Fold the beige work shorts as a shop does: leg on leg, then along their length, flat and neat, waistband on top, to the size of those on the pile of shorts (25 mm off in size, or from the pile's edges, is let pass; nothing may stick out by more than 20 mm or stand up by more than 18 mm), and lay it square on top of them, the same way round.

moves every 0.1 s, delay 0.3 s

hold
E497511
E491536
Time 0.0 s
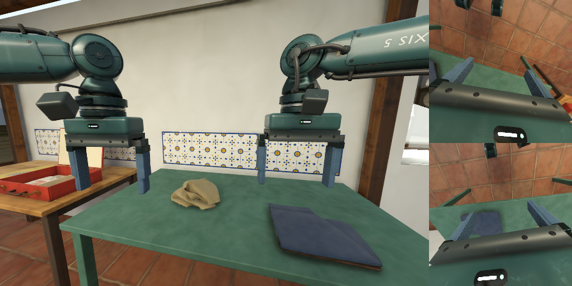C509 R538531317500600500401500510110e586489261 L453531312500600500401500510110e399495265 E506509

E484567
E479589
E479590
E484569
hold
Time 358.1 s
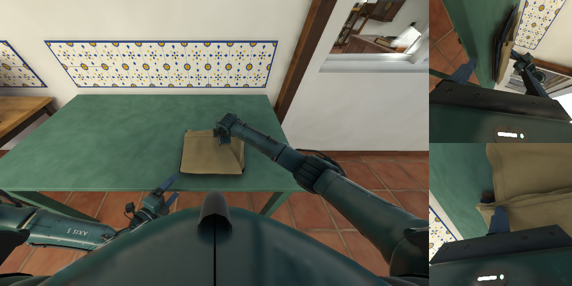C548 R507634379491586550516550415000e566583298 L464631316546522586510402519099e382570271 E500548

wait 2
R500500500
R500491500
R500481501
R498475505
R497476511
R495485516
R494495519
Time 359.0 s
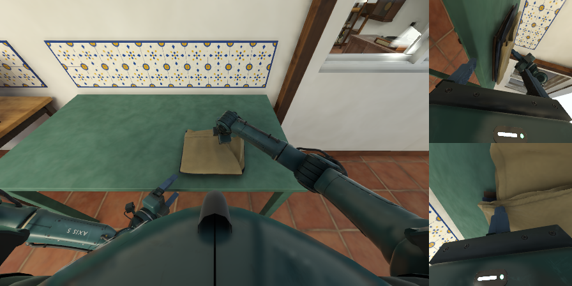C548 R507628379491586549515550415000e566581300 L464631316546522586510402519099e382570271 E500548

R494500519
R494500518
R496500511
hold
R500500501500500500500
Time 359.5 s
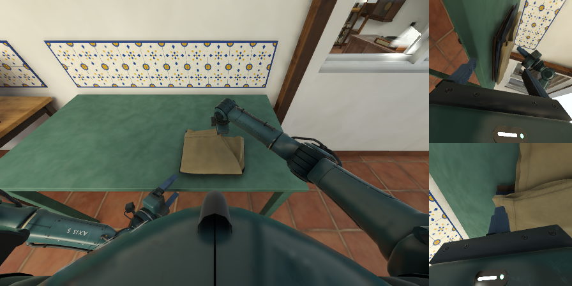C548 R505624387491587549516550415000e558575304 L464631316546522586510402519099e382570271 E500548

hold
R500500500
hold
R501502500
R500505500
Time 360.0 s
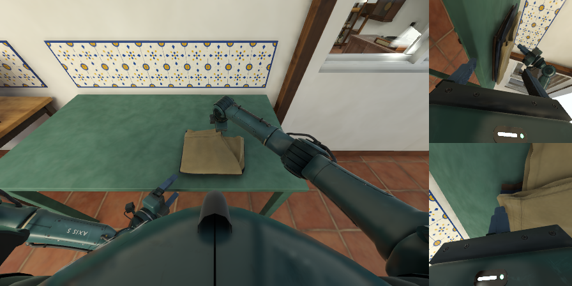C548 R504624390491587549516550415000e556574304 L464631316546522586510402519099e382570271 E500548

R500507500
R500506500
R500506500
R499506500
R499506500
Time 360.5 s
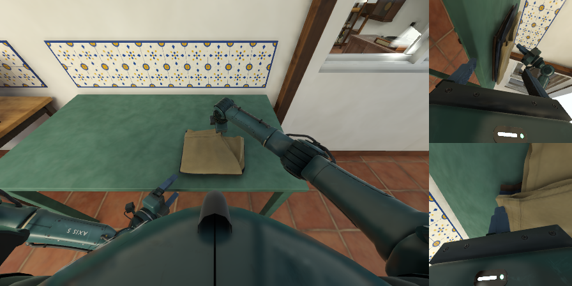C548 R504626390491587549515550415000e556575304 L464631316546522586510402519099e382570271 E500548

R500506500
R501506499
R501506500
R500505500
R499506500
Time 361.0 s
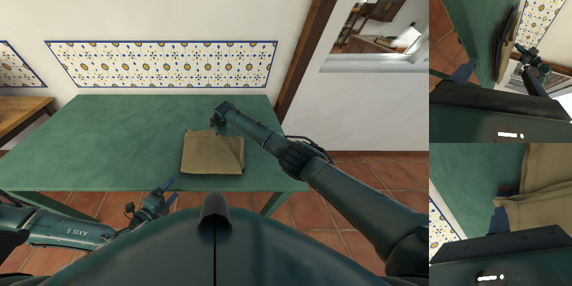C548 R504629389491587549516550415000e555576303 L464631316546522586510402519099e382570271 E500548

R500506500
R501506500
R500506500
R499506500
R500506500
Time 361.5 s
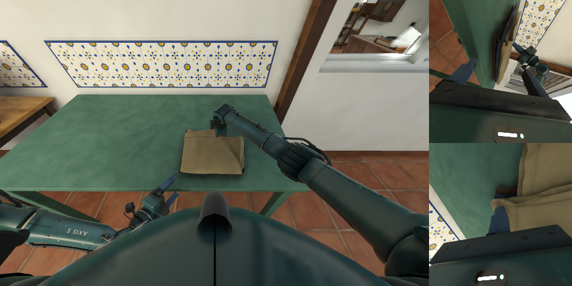C548 R504632390491587549515550415000e554577303 L464631316546522586510402519099e382570271 E500548

R500506499
R500506499
R500506500
R500506500
R500500500
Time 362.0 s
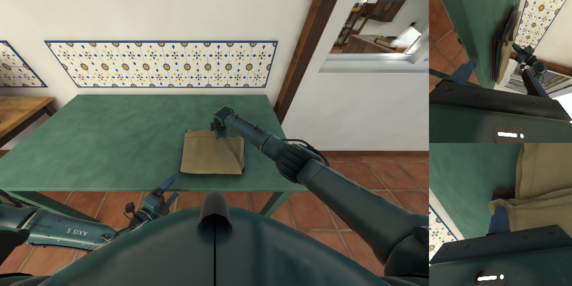C548 R504635390491586549515550415000e553577302 L464631316546522586510402519099e382570271 E500548

hold
hold
hold
hold
hold
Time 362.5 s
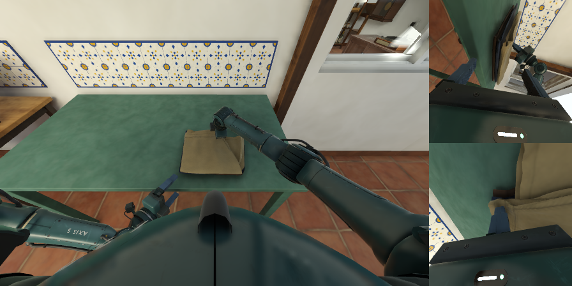C548 R504635390491587549515550415000e553577302 L464631316546522586510402519099e382570271 E500548

hold
R500499500
R500491500
R502481500
R514475496
R528476490
R535485488
R535494487
R534499488
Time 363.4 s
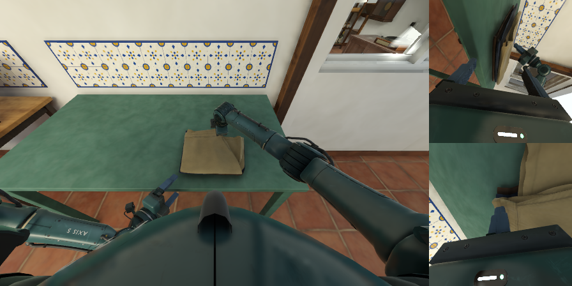C548 R508627388491587549516550415000e562577302 L464631316546522586510402519099e382570271 E500548

R534500488500500500500
R534500488
R532501488
R520500492
R507500497500500500500
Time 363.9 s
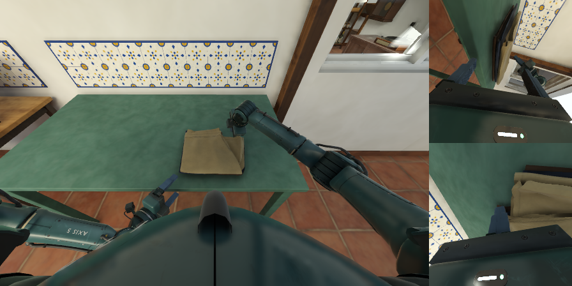C548 R526624381491587549515550415000e581581296 L464631316546522586510402519099e382570271 E500548

hold
hold
R501506494
R502511488
R502509490
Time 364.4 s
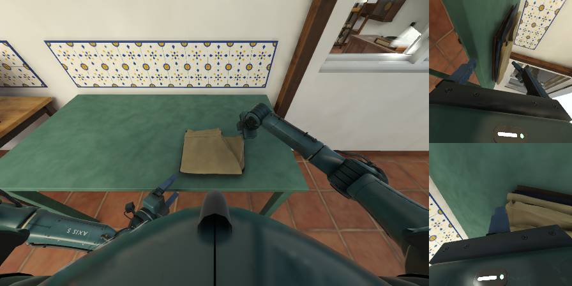C548 R533624379491587549515550415000e586581294 L464631316546522586510402519099e382570271 E500548

hold
hold
hold
R500502500
R500504500
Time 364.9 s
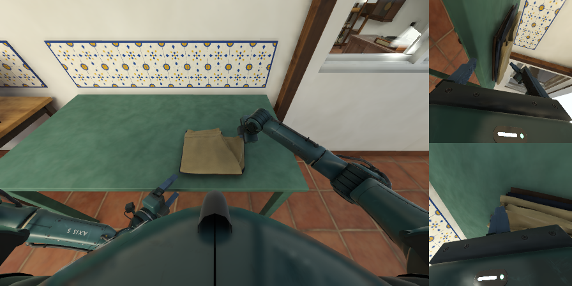C548 R533627375491587549515550415000e588583291 L464631316546522586510402519099e382570271 E500548

R500506500
R500506500
R500506500
R500506500
R500505500
R500505500
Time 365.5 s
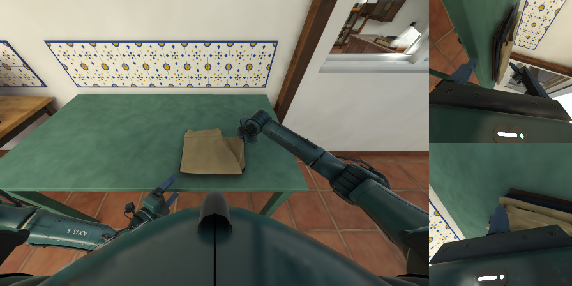C548 R534630375491587549515550415000e587584291 L464631316546522586510402519099e382570271 E500548

R499506500
R499506500
R500506500
R501506500
R500507500
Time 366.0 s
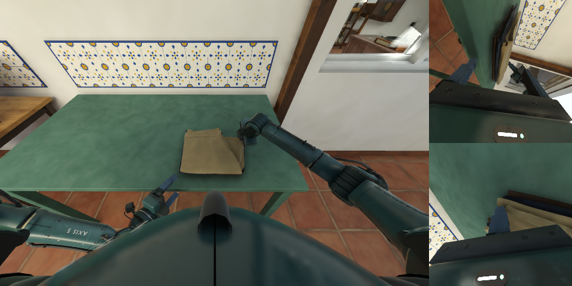C548 R533633375491587549515550415000e586585290 L464631316546522586510402519099e382570271 E500548

R500506500
R500506500
R500506500
R500508499
R500500500
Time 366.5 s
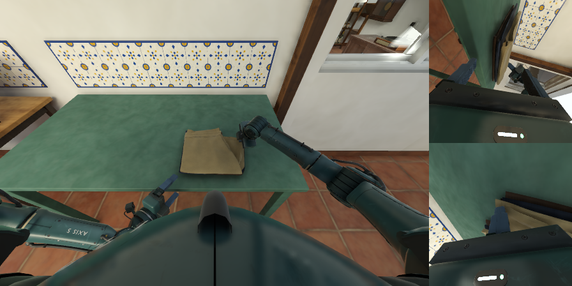C548 R533636375491586549515550415000e586585290 L464631316546522586510402519099e382570271 E500548

hold
hold
hold
hold
hold
